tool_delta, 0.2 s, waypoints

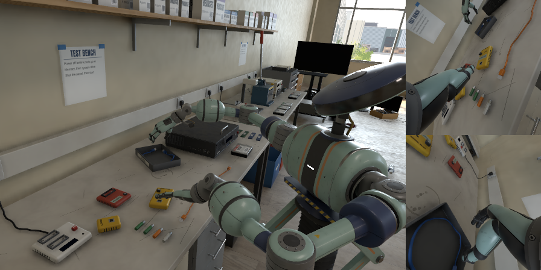R -196 558 1376, -35 85 39, -76 -2 -65, 68, tips 15 5 125, 23 88 126, 6 88 126, -10 40 66. L -49 611 790, -32 94 -15, 63 9 -77, 30, tips 55 -104 74, 27 -143 97, 4 -153 102, -17 -145 97. Camera 1460, 2 35 93, 100 -7 0

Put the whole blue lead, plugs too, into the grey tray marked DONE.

R498497494502500499507t500496500i500503500m500503500r500500500 L500500500500500500501t500500499i500500500m500500500r500500500
